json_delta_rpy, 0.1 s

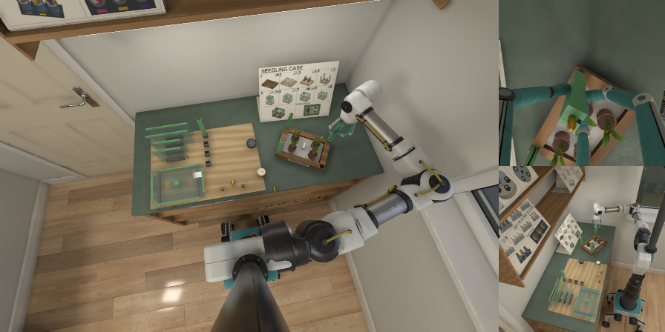R 493 -533 152, 3 -2 -100, -87 50 -3, 11, tips 0 -23 198, 4 4 195, -4 4 195. Base. Camera 53 -21 1031, 36 -5 -93, -17 -99 -1

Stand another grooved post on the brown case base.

{"arm": {"position": {"x": -0.3, "y": 0.2, "z": -1.6}, "grip": 0.00}}
